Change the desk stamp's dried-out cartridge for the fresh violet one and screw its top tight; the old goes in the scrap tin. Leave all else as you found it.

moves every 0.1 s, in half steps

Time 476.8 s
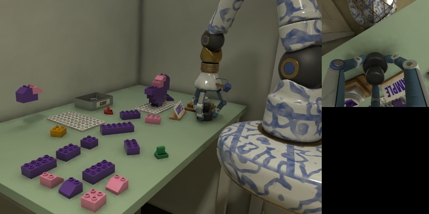C517 R544574479500600500400500500048t500467646i527516646m472517646e570443443

R500444514500472500500t500523491m528482485
R501416530500442500500
R503414544500416500500
R503434551499400498500
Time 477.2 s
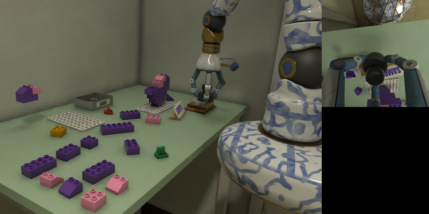C517 R544558486500600500411500455048t500467646i527516646m472516646e576440436

R502462557499390498500
R502484559499386498500t500522491i473483486m528483486
R503504561502386499500e509516552
R503522561502388499500
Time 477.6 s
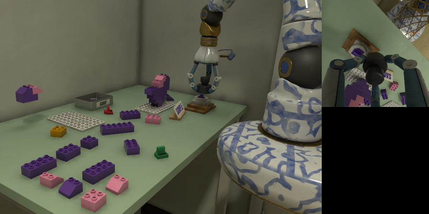C517 R545556498500600500471500404049t500467646i527516646m472516646e577442442

R503526558500388500500
R501518555500390500500t500524491i472483485m528482485
R503508547502408499500
R504502534502436499500e524516532
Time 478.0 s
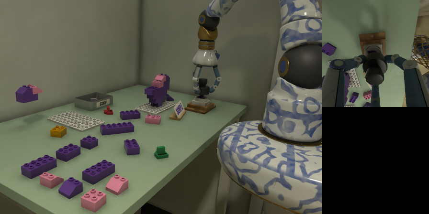C517 R545560509501600500542499409049t500467646i527516646m472516646e580447454

R501500519501462502500e527512523
R500500507501484502500e517506510
hold
hold
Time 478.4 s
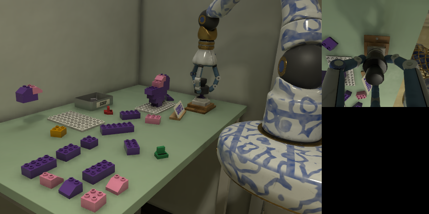C517 R545560510500600500552500414049t500467646i527516646m472516646e584449457

hold
R503508501t500523491i473484486
R503518501
R502522499e507510514
R501518497e506508513
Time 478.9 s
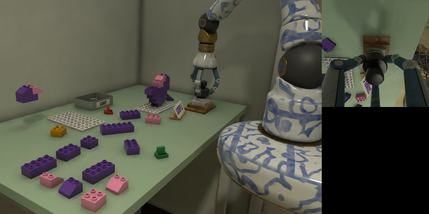C517 R545563510500600500551500414049t500467646i527516646m472516646e584450459

R502514499
R500512500
R500510500
R500506500500504500500
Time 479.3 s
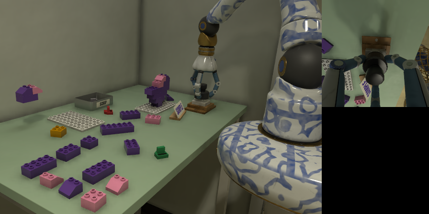C517 R545565510500600500551500414049t500467646i527516646m472516645e584451460

R500506500500526500500i472483485
R498506501500552500500
R498506501500580500500
R498506501500600500500
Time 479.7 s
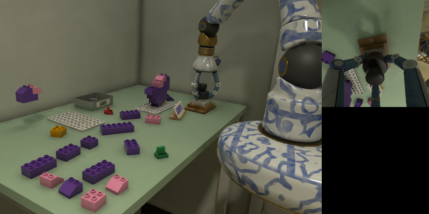C517 R545565510500600500520500402048t500467646i528516646m472516645e582450460

R498506501500612500500
R499506503500614500500
R499506503500614500500
R499506503501614502500
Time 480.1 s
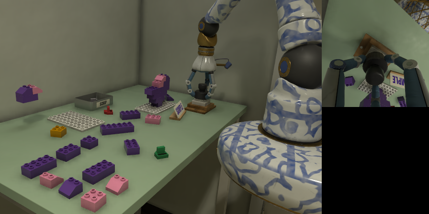C517 R545565510500600500443500418048t500467646i528516646m473517645e576449457

R499506503501614502500
R499506503500614500500
R499506503498614501500
R499506503500614500500t500524490i470484485m527481485
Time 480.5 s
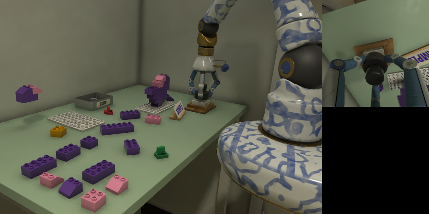C517 R545565511500600500401500485048t500467646i528515646m473516645e572449455

R501506502500614500500
R501506502501614502500
R501506502501614502500
R503506501501614502500t500525490i470483484m529480484
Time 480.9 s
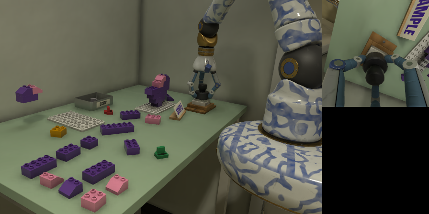C517 R545565511500600500422500562048t500467646i527516646m472516645e567449453

R503506501500614500500
R503506501500614500500
R503506501500614500500
R502506499501614502500
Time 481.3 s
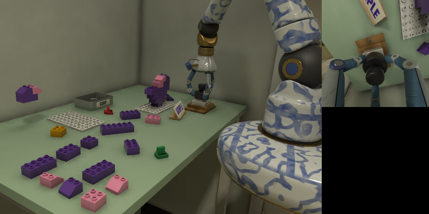C517 R546565511500600500482500598048t500467646i528516646m472516645e562449452

R502506499501614502500
R502506496500612500500
R501506497500614500500
R501506497500614500500
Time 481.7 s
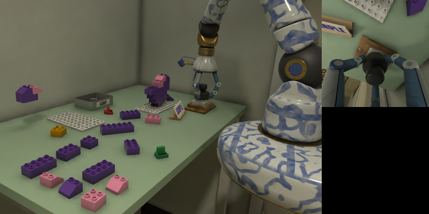C517 R546566511500600500567500574048t500467646i527516646m472516645e557450449

R501506497500614500500
R501506497500614500500
R498506497500614500500
R498506497500614500500
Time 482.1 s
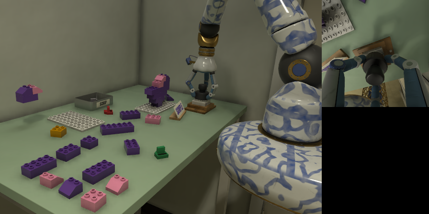C517 R546566511500600500600500502048t500467646i528516646m472516645e551452447

R498506497500614500500
R496506498500614500500
R496508498500612500500
R496506498500610500500
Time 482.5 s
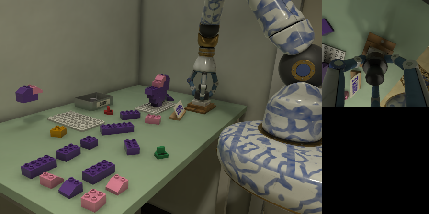C517 R546566511500600500570500429048t500467646i528516646m472516645e544455445

R496506498500594500500
R496506498500572500500
R496506498500540500500
hold
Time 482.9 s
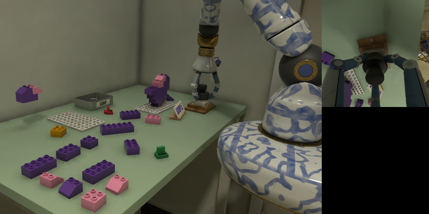C517 R546566511500600501525501403048t500467646i528516646m472516645e539457443

hold
Rt500519493i476487489m522484489
R497504499t500507498i491495497m508494497
Rt500499500i500500501m500500501
R497502499498496501500t500499500i501501500m499501500
R497502499500476500500t500499500i501501500m499501500
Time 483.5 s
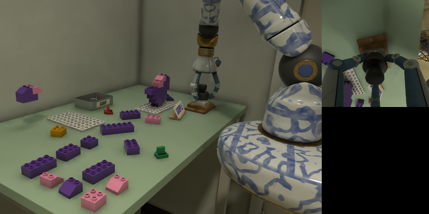C517 R545566510500600500527500404053t500464646i530517646m471517646e538458443

R497502499500450500500t500499500i501501500m498501500
R500500500500420500500t500495500i505503500m495503500
R502498499500400500500t500493501i507503500m494503501
R503498501500390500500t500496501i506503500
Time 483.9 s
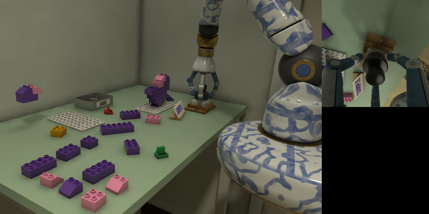C517 R546566510500600500577500437065t500459646i535520646m466520646e543455445

R503500501500388500500i502501500
R501500502500388500500m498501500
R500498500500388500500
R501498502500388500500
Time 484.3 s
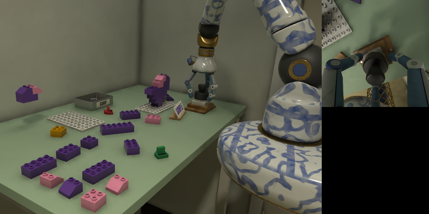C517 R546566510500600500599500513067t500459647i536521646m464521647e550452447

R501500502500388500500
R501500502500388500500
R501500502500388500500
R501500502500388500500
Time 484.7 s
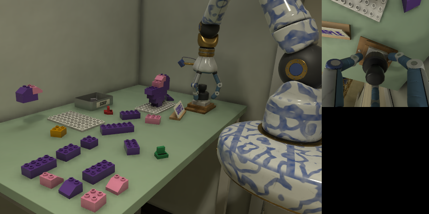C517 R546566511500600500558500581067t500459647i536521646m464521647e556450449

R501500502500388500500
R498500501500388500500
R498500501499388498500
R498500501499388498500
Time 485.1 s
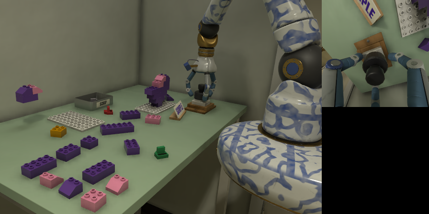C517 R546566511500600500480500598067t500459647i536521646m464521647e562450452

R501500502500388500500
R500500500500388500500
R500500500500390500500
R498500501500388500500
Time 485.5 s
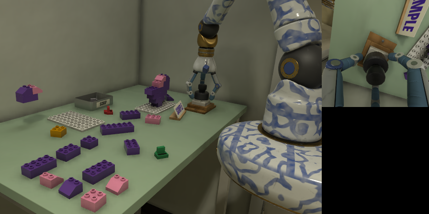C517 R546566511500600500415500553067t500459647i536521646m464521647e567449454

R498498501500388500500
R497498499499388498500
R499500498501388497500
R499500498500388500500
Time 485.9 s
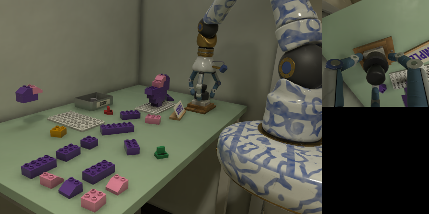C517 R545566511500600500403500474067t500459647i536521646m464521647e571449456

R499500498500390500500
R502500499500390500500
R501500497499388498500
R502500499499388498500
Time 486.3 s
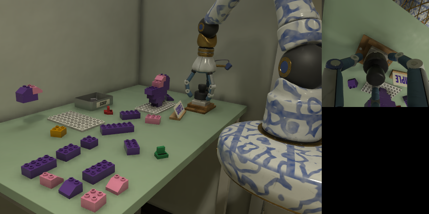C517 R545566511500600500452500412067t500459647i536521646m464521647e576449458

R500500500500388500500
R502500499500388500500
R502500499500392500500
R500500500500408500500
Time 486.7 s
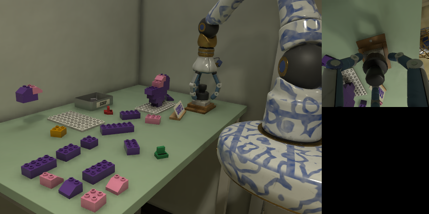C517 R545566510500600500529500404067t500459647i536521646m464521647e581450460

R500500500500430500500e532510515
R500500500500462500500
hold
hold
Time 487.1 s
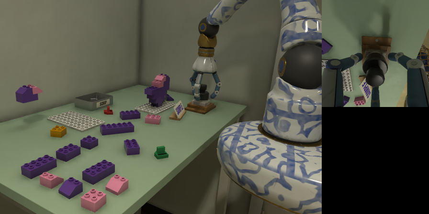C517 R545566510500600500552500414067t500459647i536521646m464521647e585452462

hold
R502500499500500500500t500503500i498499500m502499500
Rt500505500i493496500m507496500e508502504
Rt500505500i491495500m509495500
Rt500505500i496498500m504497500
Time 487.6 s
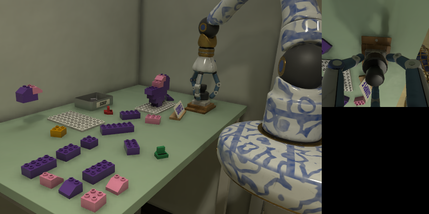C517 R546566510500600500552500414056t500463647i531518646m469518647e586452462

Rt500506500i496498500m500499500
Rt500509497i489494496m511493496
Rt500520492i474485488m527485488
Rt500528487i466480480m536480479
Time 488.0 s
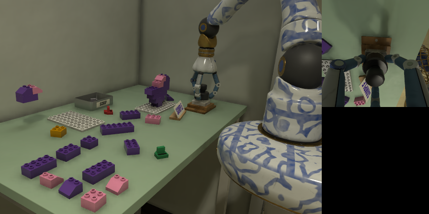C517 R545566510500600500552500414050t500467646i528516646m471516646e586452462

Rt500525490i468482483m533482482
Rt500523491i470483484m531483484
Rt500522491i471484485m530483485
R500500500t500521492i472484486m529484486
hold
Rt500520492i472485486
R500500500500504500500
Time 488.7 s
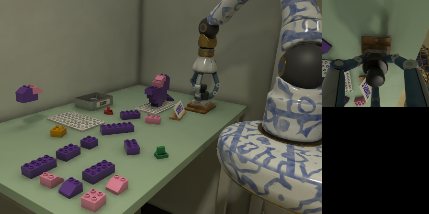C517 R545566510500600500551500414049t500468646i528516646m472516646e586452462

R500500500500526500500
R498500501500552500500
R498500501500580500500
R498500501501600502500
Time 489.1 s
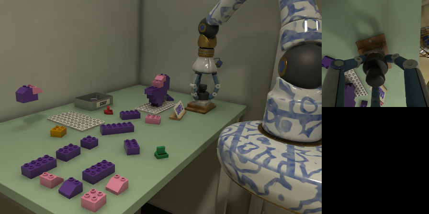C517 R545566510500600499510499401049t500468646i528516646m472517646e584451461

R498500501501610502500
R498500501500612500500
R498500501500612500500
R498500501500614500500
